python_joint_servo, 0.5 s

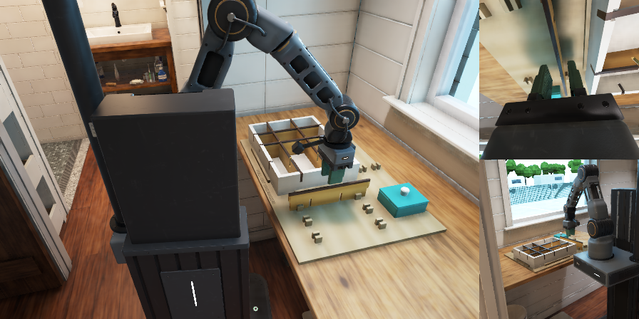R joints 95 16 122 0 41 -16, 27 -372 113, 0 0 -100, 98 18 0, 30. Torso joints 514. Base. Camera -661 -101 645, 83 -3 -56, -5 -100 -3
arm.servo_j([1.661, 0.284, 2.131, 0.006, 0.722, -0.273])
arm.gripper.move(0.030)
torso.move(0.514)
base.move(0.000, 0.000, 0.000)

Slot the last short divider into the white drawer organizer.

arm.servo_j([1.660, 0.412, 2.146, -0.005, 0.586, -0.264])
arm.gripper.move(0.000)
